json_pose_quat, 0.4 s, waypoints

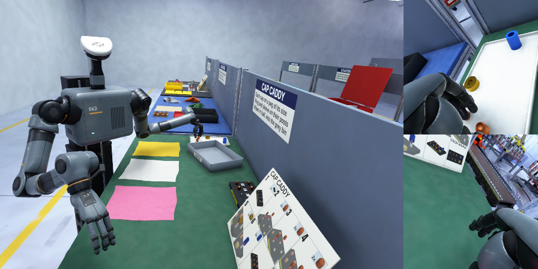R 567 -274 130, 0 0 -100, 100 0 0, 96, tips 17 -13 122, 29 106 123, 6 107 125, -18 107 121. L 11 762 52, -1 0 -100, 8 -100 0, 29, tips 17 -24 123, 26 -69 124, 6 -69 125, -13 -40 67. Base. Camera 1164 -517 665, -62 71 -33, 74 67 6
{"right": {"position": [0.567, -0.274, 0.130], "rotation": [0.000, 0.707, 0.707, 0.000], "gripper": 0.096, "thumb": [0.017, -0.013, 0.122], "index": [0.029, 0.106, 0.123], "middle": [0.006, 0.107, 0.125], "ring": [-0.018, 0.107, 0.121]}, "left": {"position": [0.011, 0.762, 0.052], "rotation": [0.000, -0.999, -0.041, 0.003], "gripper": 0.029, "thumb": [0.017, -0.024, 0.123], "index": [0.026, -0.069, 0.124], "middle": [0.006, -0.069, 0.125], "ring": [-0.013, -0.040, 0.067]}, "base": [0.000, 0.000, 0.000]}

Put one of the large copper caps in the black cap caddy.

{"right": {"position": [0.568, -0.273, 0.130]}, "left": {"position": [0.010, 0.761, 0.023], "rotation": [0.001, -1.000, -0.018, 0.002]}}
